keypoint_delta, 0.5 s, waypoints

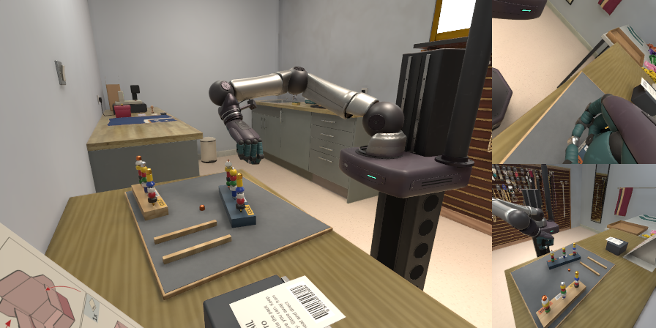R 8 236 753, 0 100 0, 64 0 -77, 3, tips 18 33 106, 18 58 108, 7 44 65, -10 41 58, -22 40 53. Base. Camera 334, -1 30 96, 100 2 0

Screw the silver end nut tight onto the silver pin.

R459455395497500492500500510t500503499i501495497m500500499r500500500l500500499 B500500500
